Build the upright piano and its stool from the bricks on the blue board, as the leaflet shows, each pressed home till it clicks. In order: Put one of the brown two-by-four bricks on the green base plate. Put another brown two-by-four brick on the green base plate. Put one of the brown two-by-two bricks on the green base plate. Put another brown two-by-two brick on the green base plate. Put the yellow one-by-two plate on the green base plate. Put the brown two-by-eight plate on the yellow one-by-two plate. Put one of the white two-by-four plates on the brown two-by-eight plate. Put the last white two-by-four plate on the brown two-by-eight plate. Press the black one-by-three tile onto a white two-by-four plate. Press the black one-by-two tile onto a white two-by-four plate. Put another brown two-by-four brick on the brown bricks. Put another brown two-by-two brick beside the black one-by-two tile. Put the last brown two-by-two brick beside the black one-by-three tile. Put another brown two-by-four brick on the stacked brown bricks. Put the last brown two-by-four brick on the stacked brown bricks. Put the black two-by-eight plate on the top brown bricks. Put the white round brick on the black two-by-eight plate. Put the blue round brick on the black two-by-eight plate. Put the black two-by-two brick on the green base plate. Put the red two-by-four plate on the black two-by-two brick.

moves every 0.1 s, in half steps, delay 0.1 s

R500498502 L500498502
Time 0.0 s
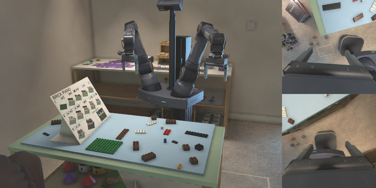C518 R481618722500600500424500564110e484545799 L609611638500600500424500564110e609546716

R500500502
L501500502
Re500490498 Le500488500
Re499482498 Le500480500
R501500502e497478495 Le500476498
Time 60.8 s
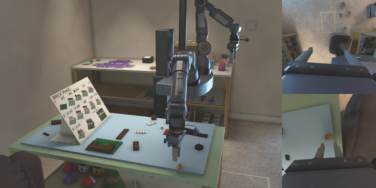C518 R537670521499600501458501409031e551575588 L671607747500600500453500412110e617505785

R500518500
hold
hold
hold
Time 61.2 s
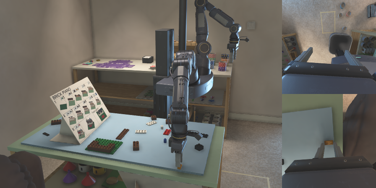C518 R539676519500600500464500407031e551580587 L671607748500600500453500412110e617505785

hold
hold
R497496503
hold
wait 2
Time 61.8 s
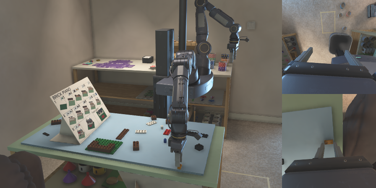C518 R539676520500600500463500407031e551579587 L671607748500600500453500412110e617505785

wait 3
R500504502
R501510502500498502500
R501510502
R500506502500500500500
R498504501
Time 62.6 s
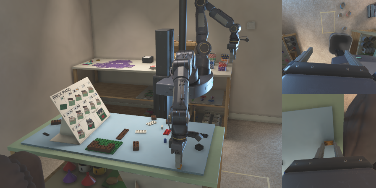C518 R539678520500600500464500407031e551581587 L671607747500600500453500412110e617505785

hold
R501498502
R501498502500500500483
hold
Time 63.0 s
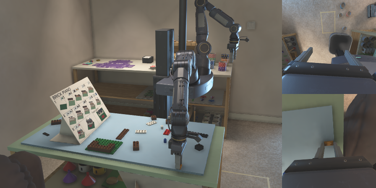C518 R539679520500600500464500407031e551582587 L671607748500600500453500412110e617505785

hold
hold
hold
hold
R505476503500506500500
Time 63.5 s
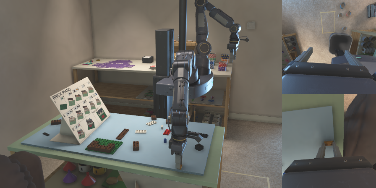C518 R539679520500600500464500407024e551582587 L671607748500600500453500412110e617505785

R517456506500514500500
R549444508500532500500
R583448514500550500500
R607462516500558500500
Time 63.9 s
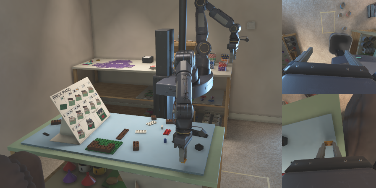C518 R544671520500600500453500412024e554573587 L671607748500600500453500412110e617505785

R613478518500560500500
R617488517502560500500
R617492517500560500500
R619494519500562500500
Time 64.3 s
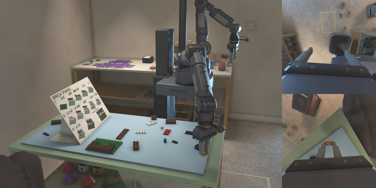C518 R568666523500600500420500440024e568563588 L671607747500600500453500412110e617505785

R611494519500558498500
R597496516500550498500
R579496513500542500500
R560496509500532500500
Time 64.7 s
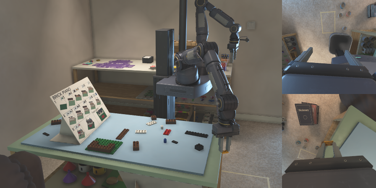C518 R594665527500600501401500483024e583561590 L671607747500600500453500412110e617505785

R537498507500520500500
R517498504500510498500
hold
hold
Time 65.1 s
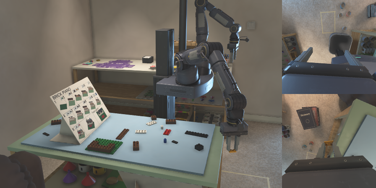C518 R602665528500600501400500496024e589561591 L671607748500600500453500412110e617505785

hold
B499500500
B492499495
B479497486
R495496503 B464494476
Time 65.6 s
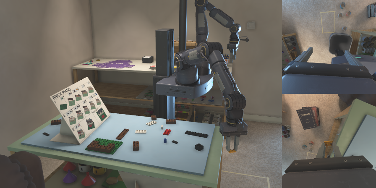C518 R600665528500600501400500496024e587561591 L670607747500600500453500412110e616505785

R493496502498500500500 B451493469
B444492464
R501498504 B442492463
B446492465
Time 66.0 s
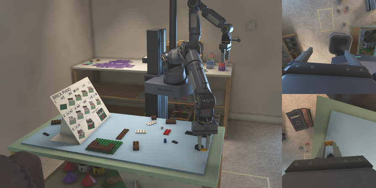C518 R564665534501600500400501505024e557561598 L653607747500600500445500416110e603505789

B454494469
B463495475
B477496485
B490498493
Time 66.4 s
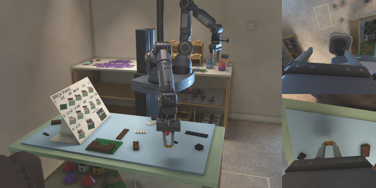C518 R530665543501600500401501514024e527561608 L637607747500600500438500421110e591505793

B489496492
B478491485
B464486476
B453483468
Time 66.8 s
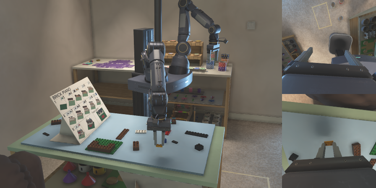C518 R516665547500600501402500518024e516561611 L631607746499600500435500424110e586505794

B447481464
B447481464
B450482465
B458485470
